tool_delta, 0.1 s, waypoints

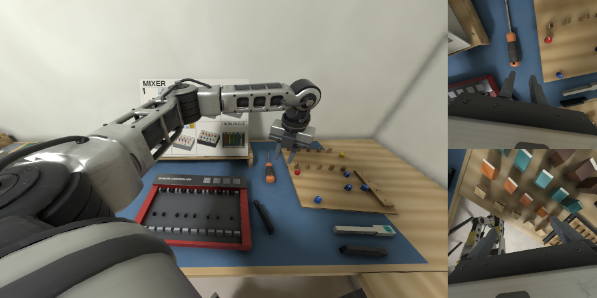R 474 211 -155, 0 100 0, 77 0 -64, 110. L 198 321 377, 4 100 7, 86 0 -51, 30. Base. Head 40 37. Camera 458, 0 61 80, 100 0 0

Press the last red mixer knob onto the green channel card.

R501500500500500500500 L578553525500502504500 B500500500 E498500
